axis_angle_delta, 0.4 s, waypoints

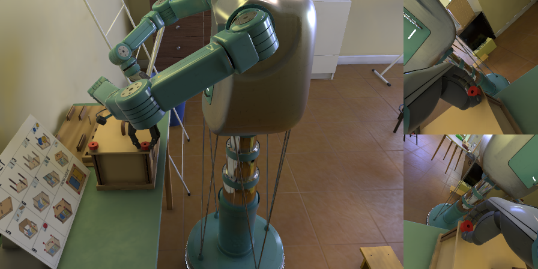R 343 -168 929, 0 0 -100, -92 40 0, 23, tips 13 28 124, 24 66 125, 6 66 125. L 344 102 928, 0 0 -100, 100 5 0, 23, tips 18 -28 124, 24 -66 125, 7 -66 125. Base. Camera 185 1014 1597, -3 -82 -57, -100 4 -1

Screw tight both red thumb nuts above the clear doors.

right position: -0.1 -0.1 0.1; rotation: 0.01 0.00 -1.00 19.4; gripper: 0.8; thumb: 0.8 1.3 -0.3; index: -0.1 -0.6 -0.2; middle: 0.0 -0.4 -0.1
left position: 0.0 0.0 0.0; rotation: 0.00 -0.02 -1.00 19.1; gripper: 0.8; thumb: -0.5 -1.4 -0.4; index: -0.1 0.6 -0.1; middle: 0.0 0.7 -0.3
base: 0.0 0.0 0.0
